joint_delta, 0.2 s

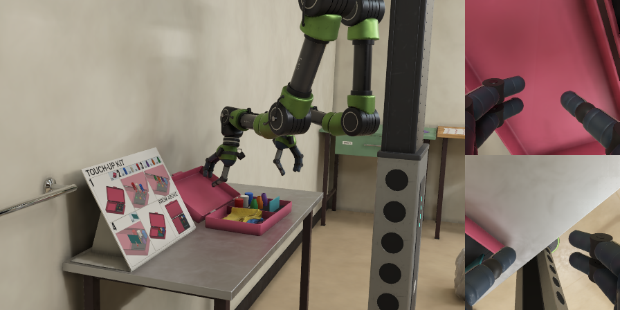R joints 32 -10 107 34 -102 101, 347 -333 989, -19 -1 -98, -54 -84 12, 50, tips 0 -34 145, 12 33 147, -12 33 146. L joints -37 18 73 -11 -102 10, 549 -54 985, 55 -5 -84, -72 49 -50, 34, tips 0 26 145, 12 -25 147, -12 -25 146. Torso joints 844. Base. Camera -325 1736 1418, 40 -90 -17, -91 -41 2

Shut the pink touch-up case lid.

R651515501540488399501i500500500m500500500 L505533475351530189499t500500500i500500500m500499500 B500500500
